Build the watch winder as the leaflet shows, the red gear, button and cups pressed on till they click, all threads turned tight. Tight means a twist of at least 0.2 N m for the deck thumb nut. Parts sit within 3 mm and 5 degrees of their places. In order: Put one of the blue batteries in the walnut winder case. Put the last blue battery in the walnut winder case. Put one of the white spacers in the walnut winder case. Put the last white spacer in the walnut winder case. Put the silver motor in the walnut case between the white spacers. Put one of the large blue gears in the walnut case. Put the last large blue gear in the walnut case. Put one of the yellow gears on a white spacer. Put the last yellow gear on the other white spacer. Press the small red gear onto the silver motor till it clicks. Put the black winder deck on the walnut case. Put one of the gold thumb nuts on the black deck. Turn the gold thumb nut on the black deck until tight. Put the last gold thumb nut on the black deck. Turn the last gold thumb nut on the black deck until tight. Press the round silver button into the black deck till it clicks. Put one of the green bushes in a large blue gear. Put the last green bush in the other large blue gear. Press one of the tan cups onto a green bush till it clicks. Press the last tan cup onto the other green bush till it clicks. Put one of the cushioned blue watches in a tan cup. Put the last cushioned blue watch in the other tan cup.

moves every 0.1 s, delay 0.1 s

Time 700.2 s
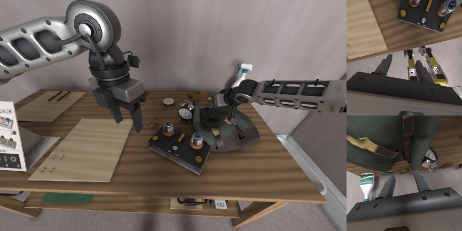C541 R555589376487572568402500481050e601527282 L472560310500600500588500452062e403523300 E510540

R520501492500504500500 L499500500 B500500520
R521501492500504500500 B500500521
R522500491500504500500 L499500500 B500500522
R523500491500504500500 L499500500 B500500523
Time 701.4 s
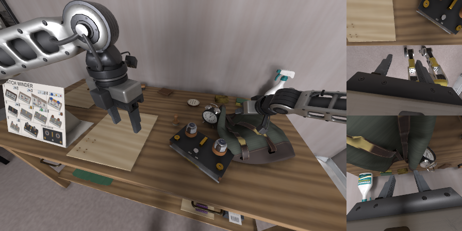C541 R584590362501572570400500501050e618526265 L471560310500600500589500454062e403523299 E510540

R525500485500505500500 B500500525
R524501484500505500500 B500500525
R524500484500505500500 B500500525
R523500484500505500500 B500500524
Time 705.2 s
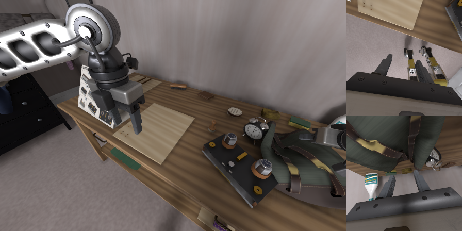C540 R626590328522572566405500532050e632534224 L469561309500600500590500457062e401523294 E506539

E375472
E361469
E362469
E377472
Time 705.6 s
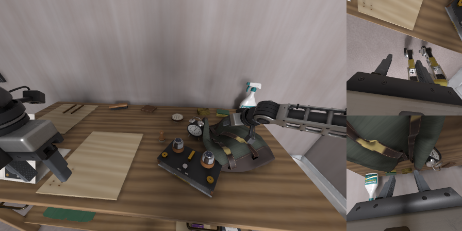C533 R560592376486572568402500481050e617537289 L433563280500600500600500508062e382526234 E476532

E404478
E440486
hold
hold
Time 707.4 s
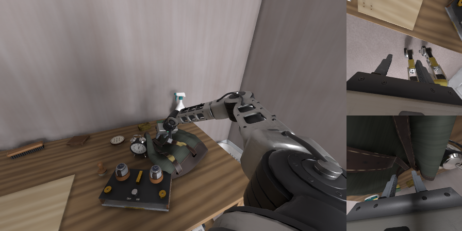C527 R481617405461583540411477460040e554540343 L418565247500600500588500548062e390528183 E452527

R495506507497502501500
R499504503499501501497
R500503501500500501497
R500502500500500500500
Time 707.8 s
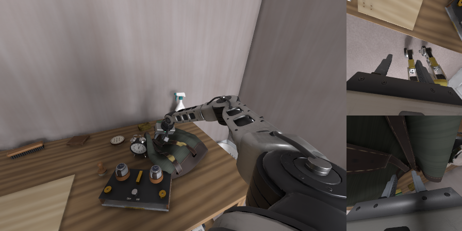C527 R478621409460584536410472465037e548544344 L418565247500600500588500548062e390528183 E452527

hold
hold
hold
R498505502500500500503
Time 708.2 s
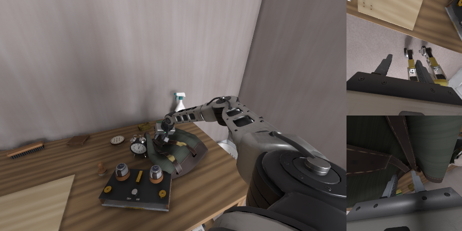C527 R478621409460584536410472465037e548544344 L418565247500600500588500548062e390528183 E452527

R496511504500500500505
R495514505
R494514506
R494513506
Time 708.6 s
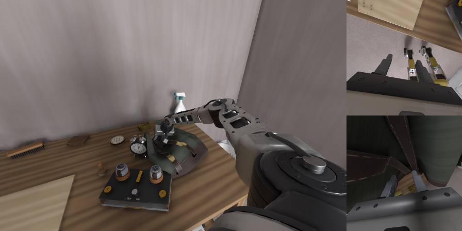C527 R477625410460584536410472465042e544547344 L418565247500600500588500548062e390528183 E452527

R494513506
R495512506
R495512505
R495511504
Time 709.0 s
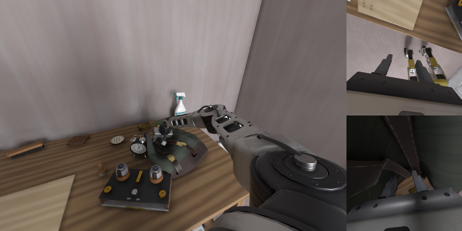C527 R475630413460584536411472465042e538552344 L418565247500600500588500548062e390528183 E452527

R495509504
R497505503
R499502501
hold
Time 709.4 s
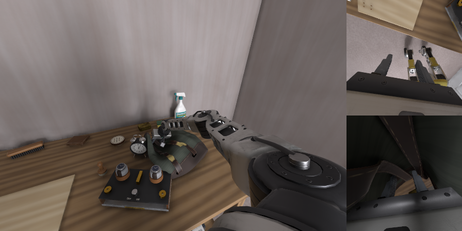C527 R473634415460584536410472465042e533556343 L418565247500600500588500548062e390528183 E452527

R500500500500500500490
R500500500500500500490
R500500500500500500490
R500500500500500500490
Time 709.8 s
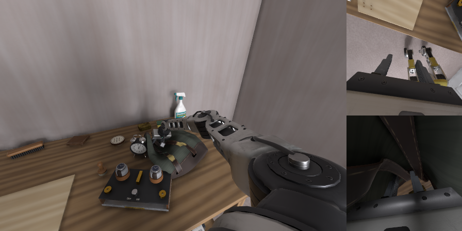C527 R473634414460584536410472465032e533556343 L418565247500600500588500548062e390528183 E452527

R500500500500500500490
R500500500500500500490
R500500500500500500492
R500500500500500500494
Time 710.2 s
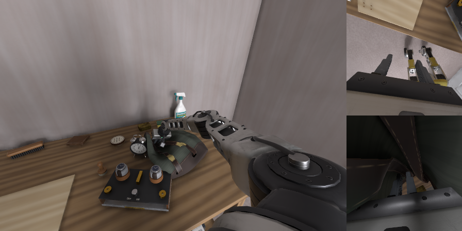C527 R473634414460584536410473465012e533556343 L418565247500600500588500548062e390528183 E452527

R500500500500500500495
hold
hold
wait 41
R503494502501500500500e503492502
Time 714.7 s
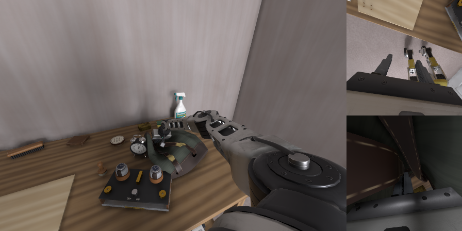C527 R473634414460584536410472465002e533556343 L418565247500600500588500548062e390528183 E452527

R507487504502500499500
R510482505502501499500
R511480505502501498500
R512478506502500498500
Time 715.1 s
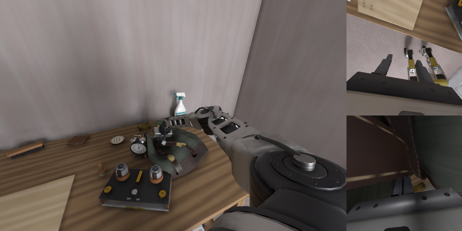C527 R475630416461584538410474465002e536552344 L418565247500600500588500548062e390528183 E452527

R512477506502500499500
R511477505503501499500
R511477504503501498500
R512476502503500498500
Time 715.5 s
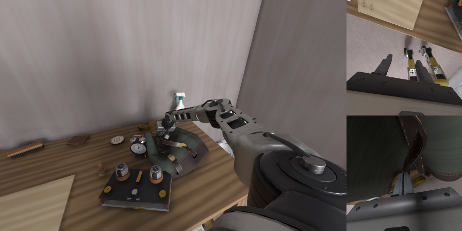C527 R480620418463583541409477464002e543546344 L418565247500600500588500548062e390528183 E452527

R512474501503500498500e517483499
R512472499503500498500e518482499
R512471497503500498500e519485497
R513471496504501497500e521486495
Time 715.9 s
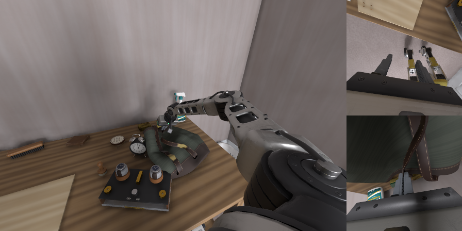C527 R485609419465582545409482464002e550538344 L418565247500600500588500548062e390528183 E452527

R512471495504501497500e519487495
R511470495504500498500
R512471496503500498500
R513471496503501498500
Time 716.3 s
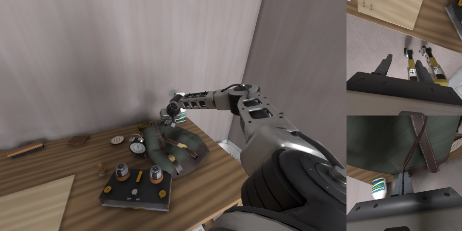C527 R490596417469581550408487463002e559533342 L418565247500600500588500548062e390528183 E452527

R512471495504501497500
R510475496
R507480497502500498500
R504489498
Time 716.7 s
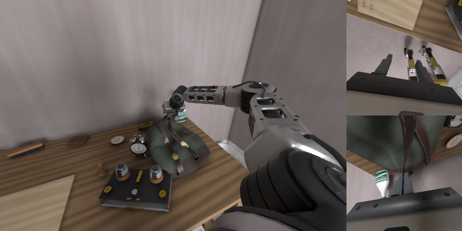C527 R495584415472579554407492464002e566532339 L418565247500600500588500548062e390528183 E452527

R501496500501500500500
hold
hold
hold
